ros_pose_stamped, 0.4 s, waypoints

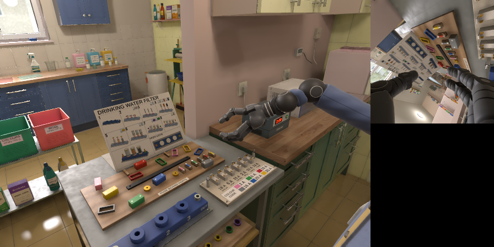R 710 -318 184, 68 55 -49, -73 52 -44, 61, tips 0 -43 177, 15 41 178, -15 41 178. Base. Camera 107 310 596, 75 -52 -41, -59 -81 -4
pose: {position: {x: 0.7100, y: -0.3176, z: 0.1836}, orientation: {x: -0.488, y: 0.712, z: 0.039, w: 0.504}}
gripper: {position: 0.0613}
thumb: {thumb_x: 0.0000, thumb_y: -0.0428, thumb_z: 0.1765}
index: {index_x: 0.0152, index_y: 0.0410, index_z: 0.1778}
middle: {middle_x: -0.0152, middle_y: 0.0410, middle_z: 0.1778}
base: {forward: 0.0000, left: 0.0000, turn_left: 0.000}

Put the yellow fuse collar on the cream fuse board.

pose: {position: {x: 0.7938, y: -0.2674, z: 0.1727}, orientation: {x: -0.550, y: 0.782, z: 0.024, w: 0.293}}
gripper: {position: 0.0619}
thumb: {thumb_x: 0.0000, thumb_y: -0.0436, thumb_z: 0.1765}
index: {index_x: 0.0152, index_y: 0.0413, index_z: 0.1779}
middle: {middle_x: -0.0152, middle_y: 0.0413, middle_z: 0.1779}
